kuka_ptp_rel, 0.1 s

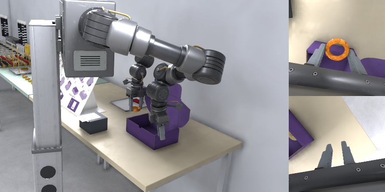R joints 75 17 -117 124 -72 -39 19, 358 -138 142, 18 4 -98, -6 -100 -5, 24. L joints 74 39 -118 119 -61 -29 96, 355 266 114, 0 0 -100, 94 35 0, 56. Torso joints 917. Base. Camera -88 -1226 716, 29 90 -32, 95 -29 6

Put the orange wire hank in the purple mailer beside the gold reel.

R: PTP_REL {A1 0.12, A2 -0.01, A3 0.05, A4 0.06, A5 -0.07, A6 0.14, A7 0.09}
L: PTP_REL {A1 0.65, A2 -4.70, A3 0.82, A4 -1.85, A5 -1.40, A6 1.65, A7 3.46}
L: GRIP(53.1)
SET_torso({t1 -0.9})
